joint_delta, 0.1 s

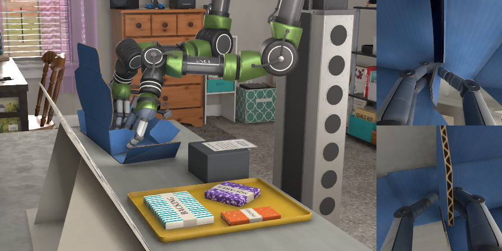R joints -17 4 90 -32 -95 -73, 506 -138 19, 15 16 -98, -2 99 16, 9, tips 0 -11 143, 12 15 146, -12 16 147. L joints -24 5 88 -39 -87 -60, 548 98 28, 39 -13 -91, 5 99 -12, 0, tips 0 4 142, 12 -10 148, -12 -8 146. Torso joints 670. Base. Camera 1029 1551 454, -40 -88 -24, -91 41 1

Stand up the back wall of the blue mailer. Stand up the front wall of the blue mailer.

R500500497499503502520t500484503i500507500m500503499 L501505487501498496500t500476486i500532480m500526486 B500500500
